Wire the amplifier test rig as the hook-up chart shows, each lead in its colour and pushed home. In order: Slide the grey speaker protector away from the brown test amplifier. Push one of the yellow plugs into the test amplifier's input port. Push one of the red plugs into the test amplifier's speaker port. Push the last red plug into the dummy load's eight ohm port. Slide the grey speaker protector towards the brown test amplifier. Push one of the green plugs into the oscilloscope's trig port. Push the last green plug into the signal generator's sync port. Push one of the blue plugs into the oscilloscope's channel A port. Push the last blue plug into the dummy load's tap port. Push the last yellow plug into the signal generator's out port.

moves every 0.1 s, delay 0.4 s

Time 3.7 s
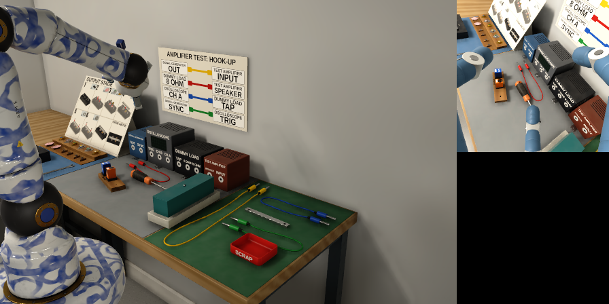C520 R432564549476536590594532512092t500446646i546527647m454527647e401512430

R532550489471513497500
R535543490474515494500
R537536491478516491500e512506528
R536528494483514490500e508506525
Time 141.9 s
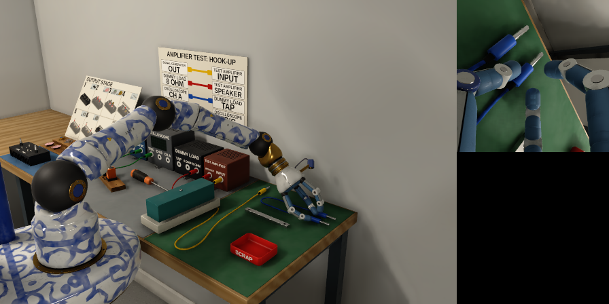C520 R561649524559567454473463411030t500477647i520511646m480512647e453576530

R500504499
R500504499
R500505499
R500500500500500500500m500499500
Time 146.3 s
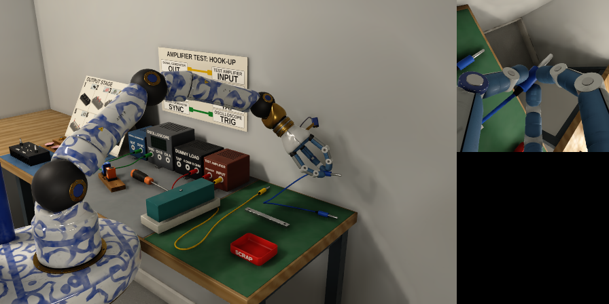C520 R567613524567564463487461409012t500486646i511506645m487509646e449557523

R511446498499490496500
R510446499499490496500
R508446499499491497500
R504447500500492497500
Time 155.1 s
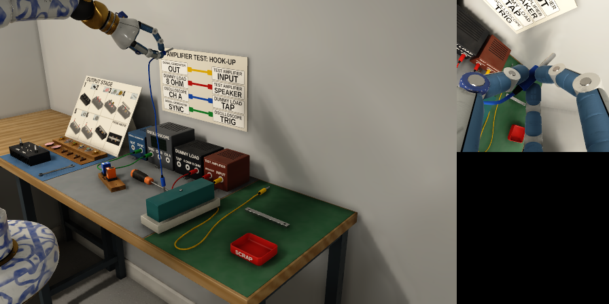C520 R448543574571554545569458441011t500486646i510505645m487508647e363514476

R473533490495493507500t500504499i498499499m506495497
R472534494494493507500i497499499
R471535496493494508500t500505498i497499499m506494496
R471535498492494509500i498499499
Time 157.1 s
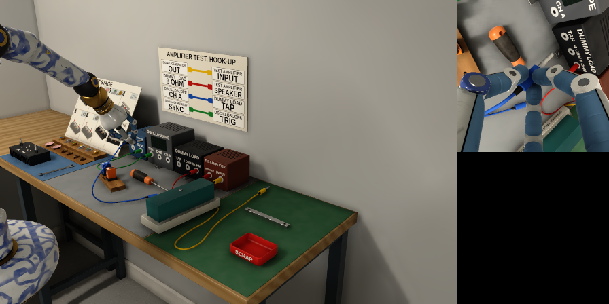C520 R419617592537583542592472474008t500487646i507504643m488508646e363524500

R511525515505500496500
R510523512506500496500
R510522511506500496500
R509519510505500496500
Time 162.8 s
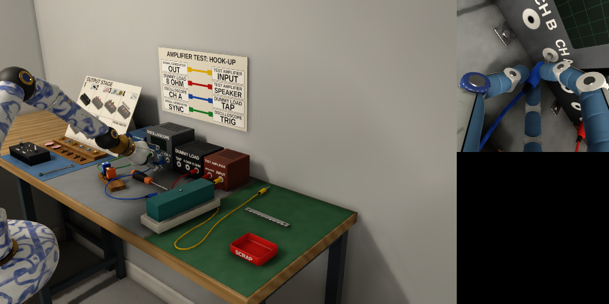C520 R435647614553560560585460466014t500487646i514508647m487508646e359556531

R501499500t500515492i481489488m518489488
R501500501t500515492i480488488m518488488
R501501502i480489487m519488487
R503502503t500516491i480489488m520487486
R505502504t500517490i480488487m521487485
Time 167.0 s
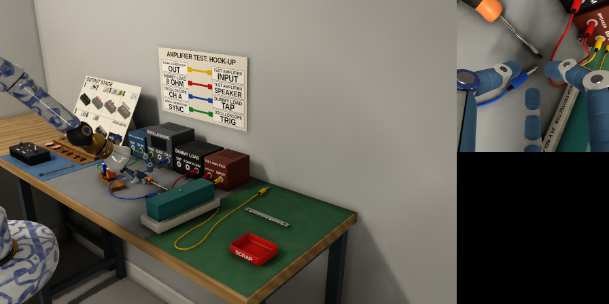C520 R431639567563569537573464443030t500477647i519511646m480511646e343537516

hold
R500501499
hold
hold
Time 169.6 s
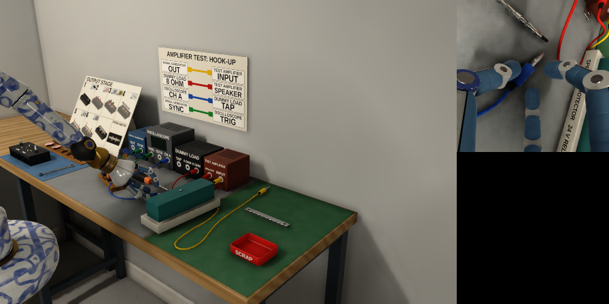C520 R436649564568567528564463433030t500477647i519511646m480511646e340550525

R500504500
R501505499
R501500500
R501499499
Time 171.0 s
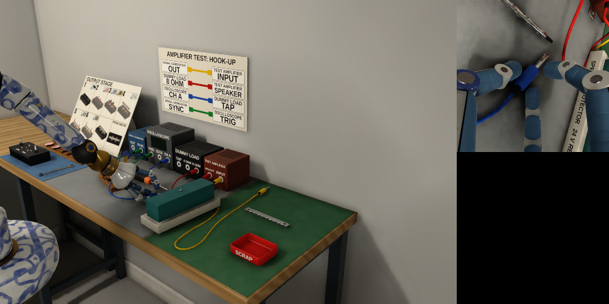C520 R437652565568567529564463433027t500479647i518511647m482511646e341551526

R500502500t500504498i494496497m506496497
Ri494497498
hold
R501498499m503496498
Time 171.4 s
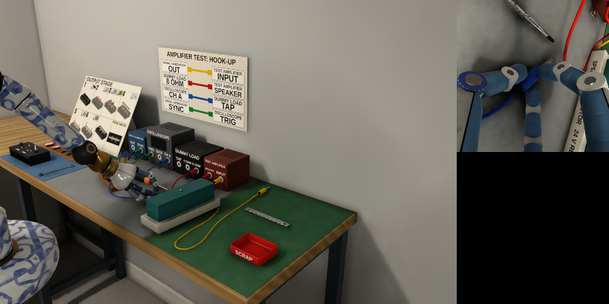C520 R437652565568567529564463433017t500484646i514508646m485509646e341552527

R501495499m503495498
R500492500t500502500i502501501m501496499
R500490500t500501500m500497500
R500487500
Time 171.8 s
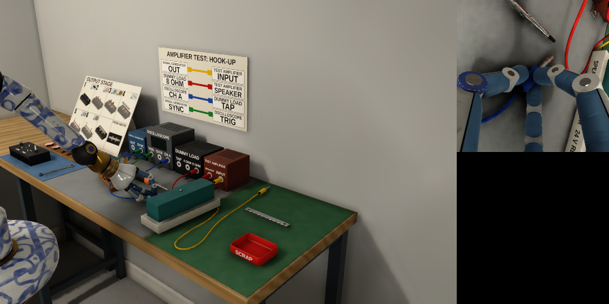C520 R437653565568567529564463433010t500486645i508505644m488509645e341552527

R500485500t500502499m502497499
R500484500
R500486500
R500492500
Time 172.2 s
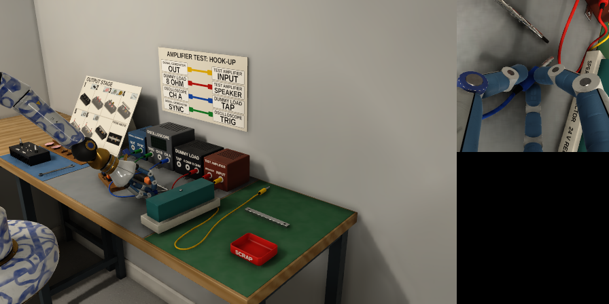C520 R437649564568567528564463433012t500485646i509505644m487508646e341550525

R500497500
hold
R500500500
R500500501
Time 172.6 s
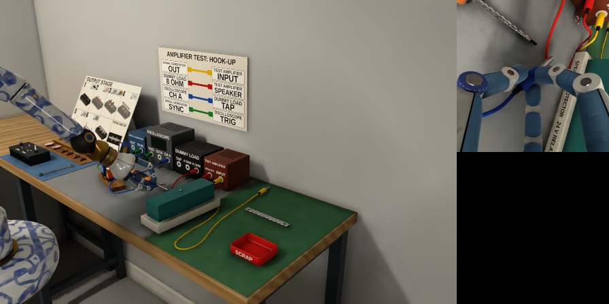C520 R437643564568567529564463433012t500485646i510506644m487508646e340546522

R500497503500498500500
R500495506499496500500
R500492511499493501500
R500491517499489502500
R502490523499486502500
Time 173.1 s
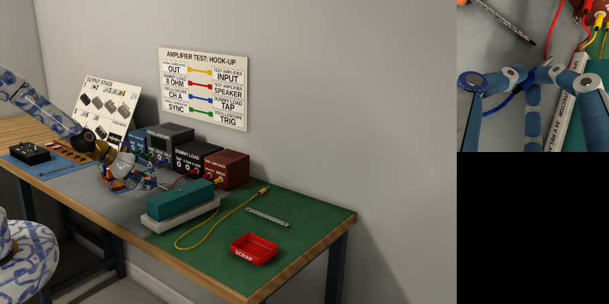C520 R437643565568567529564463433012t500485646i510506644m487508646e340545522

R503490529499484502500
R503493534500483502500
R505496536500483501500t500503499i499500500m503497499
R506501535500485500500t500504498i499499499m504497498
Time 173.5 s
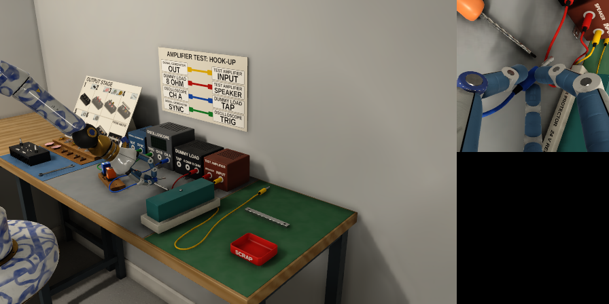C520 R437641569565568533570463438012t500485646i510506644m487508646e345541519

R507506533501488500500t500505498i498499499m504496498
R508509529501490501500i498499499m505496497
R508511523500492501500
R507511516m504495498
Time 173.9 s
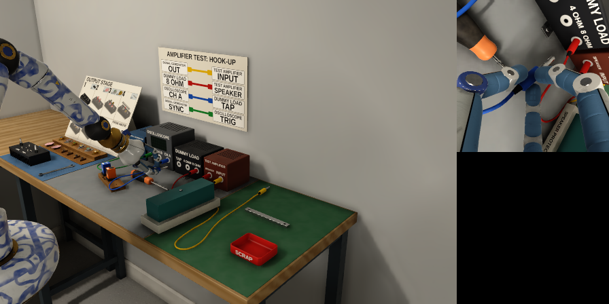C520 R438638584553570547584464459012t500485646i510506645m487508646e361536516

R505509510501498500500
R504506506t500502500i501501501m502495499
R503505503i502501501m501496499
hold
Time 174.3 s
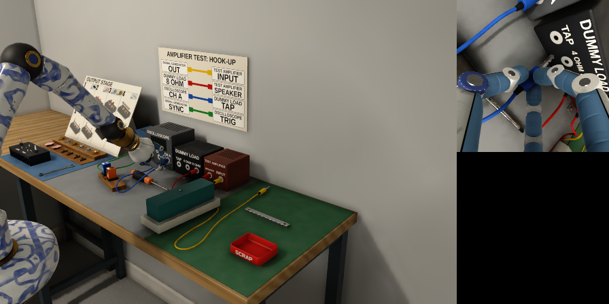C520 R441641597545570555589464472009t500486645i508505644m488509646e374540518

hold
hold
R502499502499499500500
R503498504499497501500
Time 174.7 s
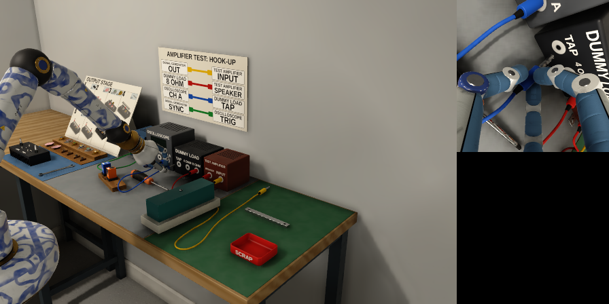C520 R443644600544570556590464473010t500485646i508505644m487508646e377543520

R504498504499497501500
R505498504499498501500
R504499504
R503500502500499500500
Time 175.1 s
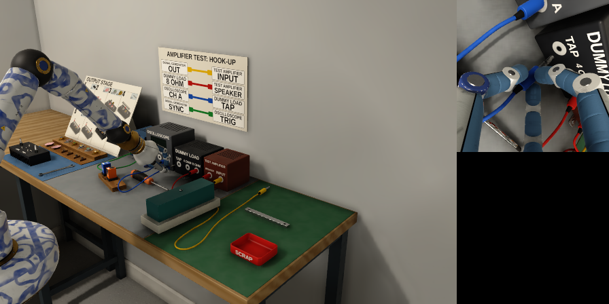C520 R443644601544570556590464474011t500486646i509506644m487508646e378544520

R502501502
R503502502
hold
R502501501
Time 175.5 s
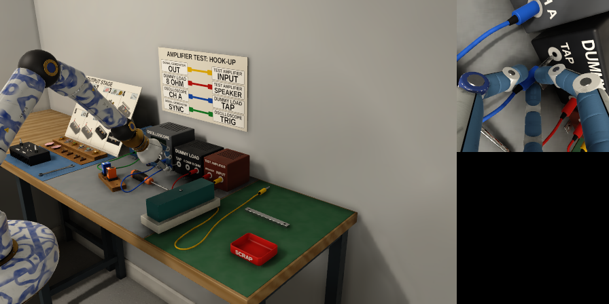C520 R445644602541572556591465477011t500486646i509506644m487508646e383544519

R502500501
R502501501
R502500501
R502499502
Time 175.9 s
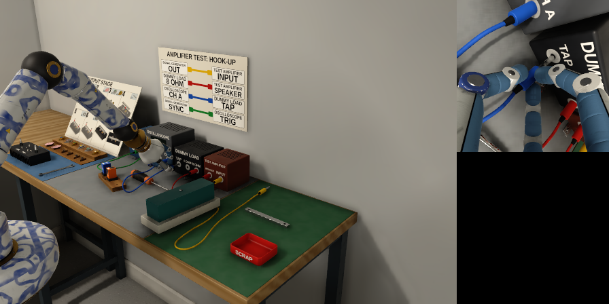C520 R446645603541572556591465478011t500486646i509506644m487508646e384545519

R502499502
R502500502
R501499502
R501499502
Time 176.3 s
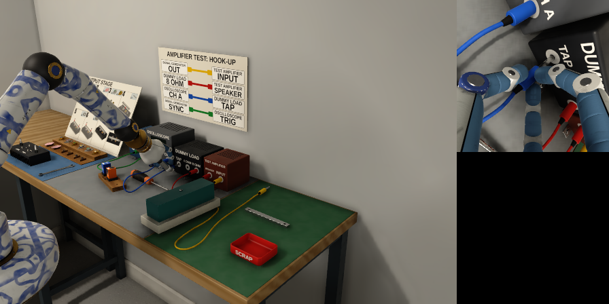C520 R447645604541571557591465478011t500486646i509506644m487508646e385545519

R502499502
R502500502
hold
hold
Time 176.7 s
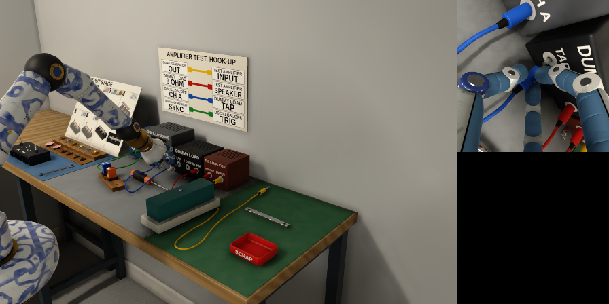C520 R447645605541571557591465478011t500486646i509506644m487508646e386546519

R500506500503502498500t500502499m502498499
R499511499507504495500t500501500m501499500
R497510498508504493500t500499500m499500500e464514522
R497509496507505494500t500498500i501500500m498500500e464516521
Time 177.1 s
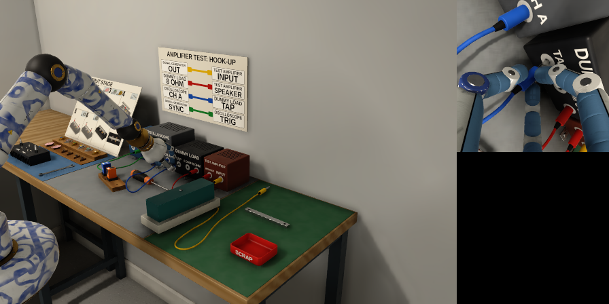C520 R448645605541572556591465478012t500486646i509506644m486507646e386546519

R497507497504505496500t500497500i500500499m497500500
R497505497501504498500t500503500i501501501m500499500
Rt500502499i497498499m503498499
R500502499500501500500t500506498i492495497m508496497
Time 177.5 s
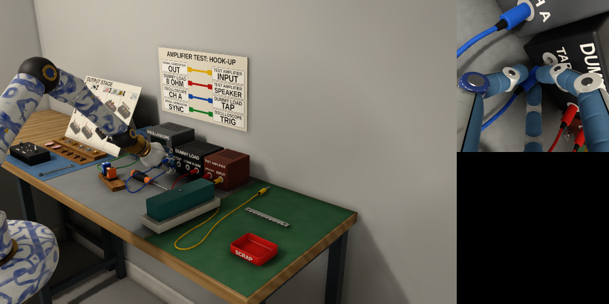C520 R448646605546566560589462473012t500486646i511506645m487509646e377550525

Rt500504498i491495496
R500501499
R500500499
R500499499m505497497
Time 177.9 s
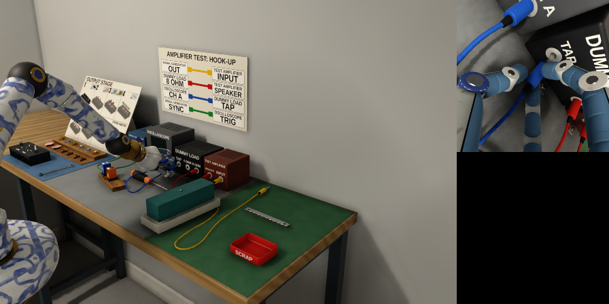C520 R447648604553560560585460466018t500486646i517509647m485508646e369553529

R499498499
R499497500
R500498500t500502499i496498498m503498498
Ri497499499
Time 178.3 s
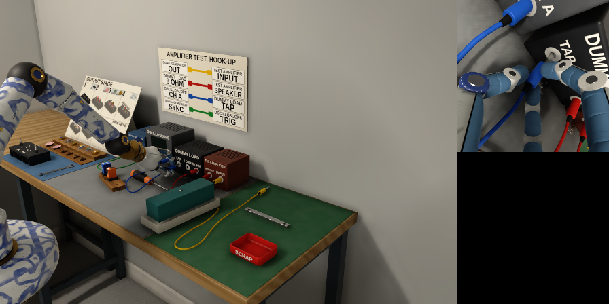C520 R447648604553559560585460465015t500487646i517509647m487507646e369553529

hold
hold
Rt500507497i491495496m509494495
R501500501t500512493i484491491m516490490
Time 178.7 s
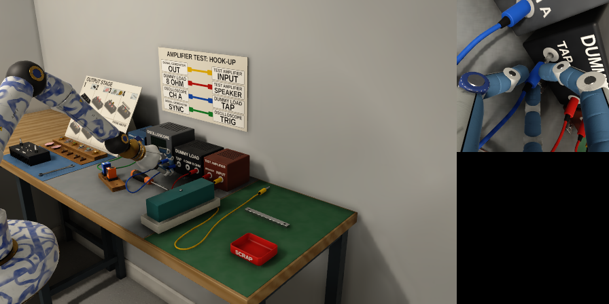C520 R446647604553559560585460465014t500487646i514508646m487507646e369552528

Rt500513493i483491491m517489490
R501500501t500513493i483490490m517490489
R502501503t500513493i482489489m518489488
R504501504t500514492i481489488m519489487
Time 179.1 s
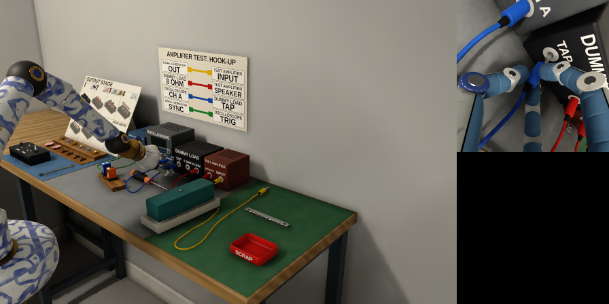C520 R447647604553560560585460465013t500487646i514508646m487507645e369552528

R506502506t500515492m520488487
R507502508t500516491i480488488m521488486
R508502509t500517490i480488487m522488485
R508502508i479487486m523488484
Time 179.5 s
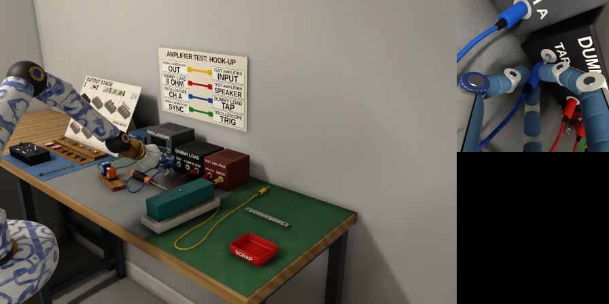C520 R447646604553559560585460465012t500488645i513507645m488506645e369552528

R509502509t499519489i479487486m525488483
R510503511i476486484
R511503511t500520488i476486483m527489481
R510503510i476486483m528488481
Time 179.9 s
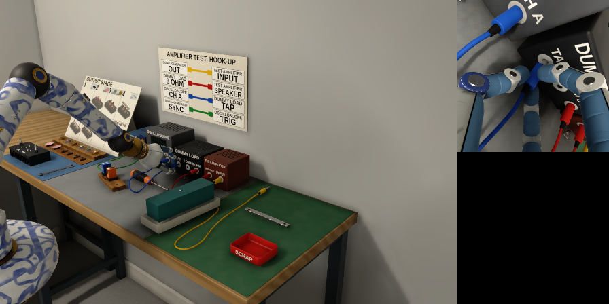C520 R448646606553559560585460465011t500488645i513507645m487505645e371553529

Rt500521487i475485482m529488480
Rt500522486i474485481m530487478
hold
Rt500523485i473484480m532487477
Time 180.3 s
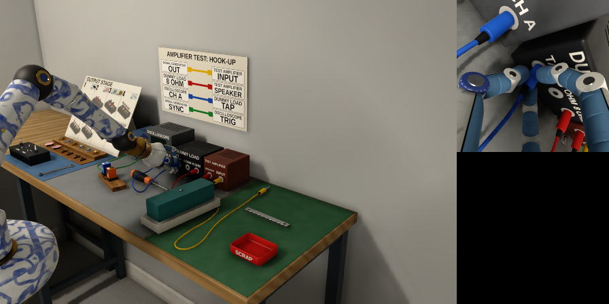C520 R451646608553559560585459465011t500487645i511506643m486504645e373555529

Rt500518489i479488485m525489483
R502501503t500507497i492496496m509496496
R499499500500500500500t500499500i501500500m500500501
R498499498t500499500i501501500m499501500
R498499498t500498500i502501500
R497498496i503502500m499501499
R496495495t500496499i504502500m497501499
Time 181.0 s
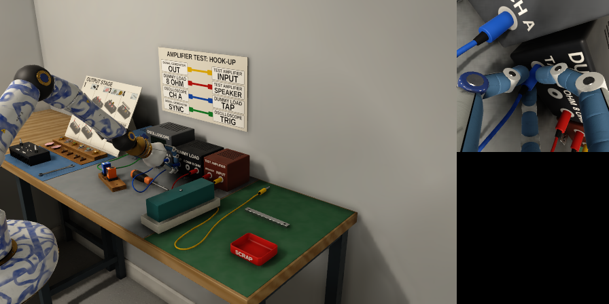C520 R451646608553559560585459465011t500487645i511506643m485503645e373555529

R494490494499501502500i502501500
R493486492496502503500t500497500m498501500
R494480490493503506500t500497501i502501502m499503501
R495475488491504508500i504502502m499504501
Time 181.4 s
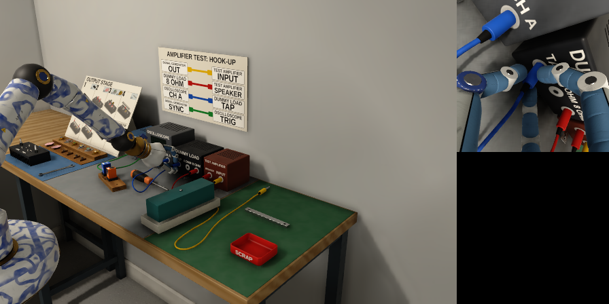C520 R450646608553559561584459465016t500484646i512507643m483505646e372554529

R503471482490504510500t500498501i504502502m499504501
R510470477490504510500t500498501i503502502m499503501
R521472472491502509500
R529475467492501508500i501501501
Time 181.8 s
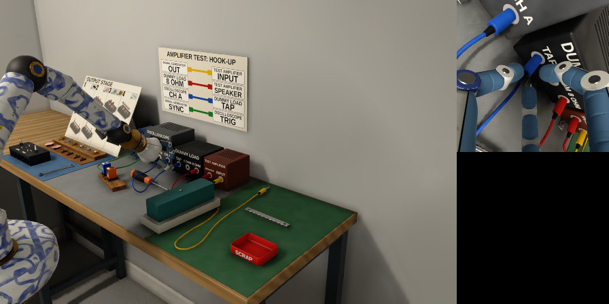C520 R447640604552565556585461465022t500480645i515509644m481506645e371547524

R539479462494500506500m500501500
R544483460496499505500i501500500
R548487461498498503500
R550491463498498502500
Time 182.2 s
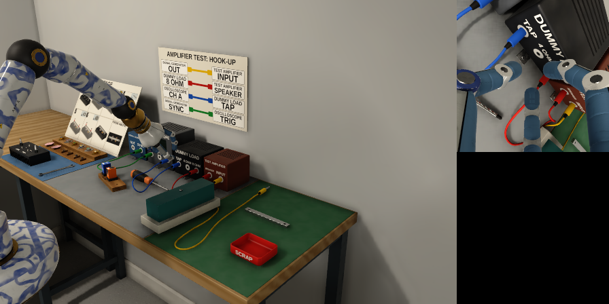C520 R451629595545578544588468466029t500478646i519511646m480510646e381536512

R552496468499497501500
R553502472501497500500
R556508475502496498500
R556512479503495497500
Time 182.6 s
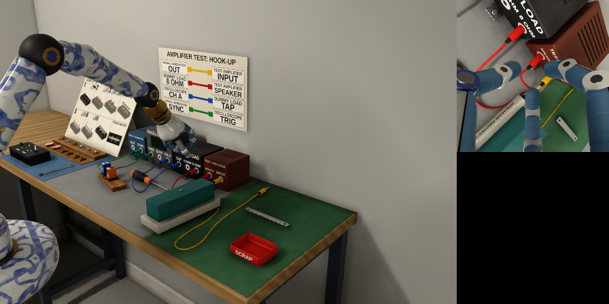C520 R466622580539583539591472468029t500477647i519511647m480511647e395533499

R554516483504495496500
R549519487505496496500
R541522492506497495500
R533524497507497494500
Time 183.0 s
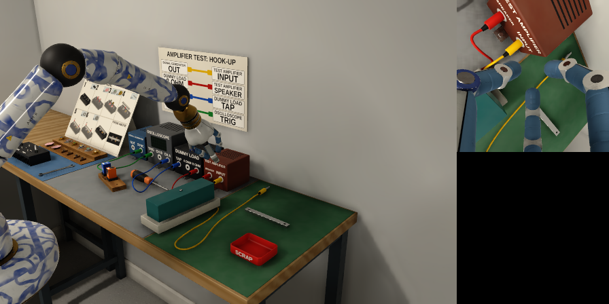C520 R491622566537584541592472473030t500477647i520511647m480511647e410539491

R525526502507497494500
R518528506507498494500
R512525507507498495500
R509520506506499496500
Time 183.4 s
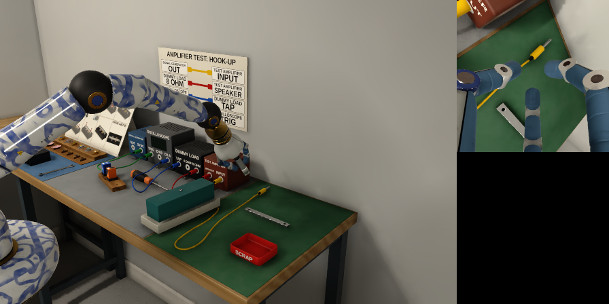C520 R512630560538579548592469477030t500477647i520511647m480511647e426553485

R506514505504499497500
R503509504502499498500
R501504502
R500501501501500499500
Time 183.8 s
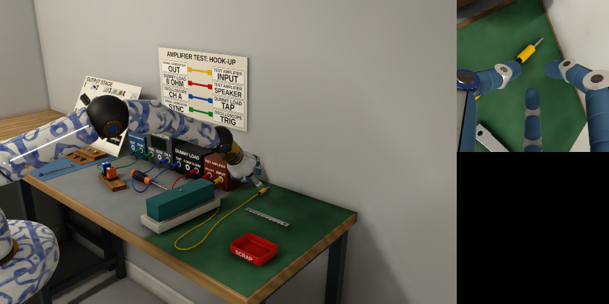C520 R520639562542572556591465477030t500477647i520511647m480511647e434566481

hold
hold
hold
R501501502
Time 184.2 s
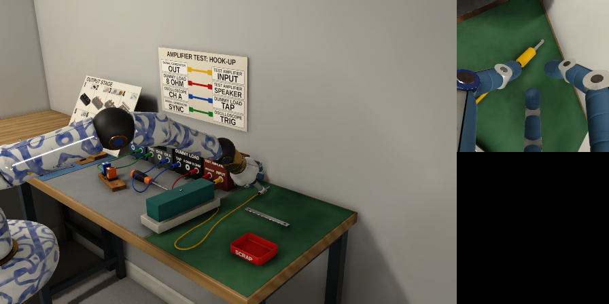C520 R523645563543567560590463477030t500477647i520511647m480511647e436571480

R501502503
R501502504
R502502505
R502502505
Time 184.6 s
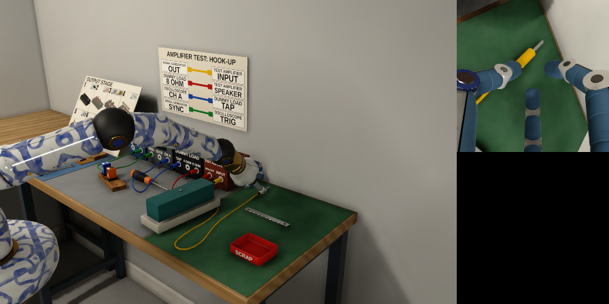C520 R523645564544566561590462477030t500477647i520511647m480511647e436571479

R502502504500501501500
R502502504
R502503504
R502503504
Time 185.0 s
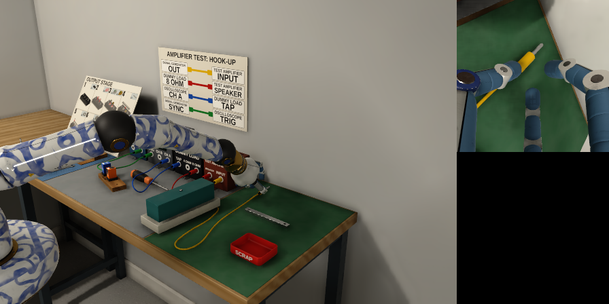C520 R524646565544566561590462477030t500477647i520511647m480511647e436573481

R502502504
R502502504
R502502505
R502502505
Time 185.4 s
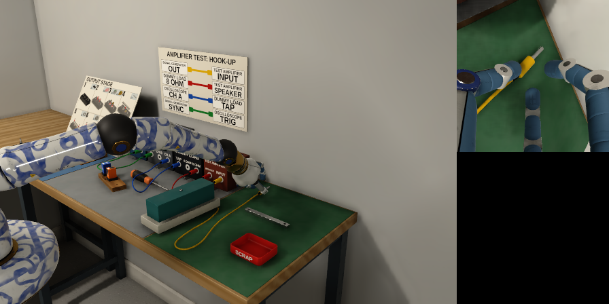C520 R525647567543567560590463476030t500477647i520511647m480511647e436576484

R502502504500501499500
R501504502
R501505501
R501505501
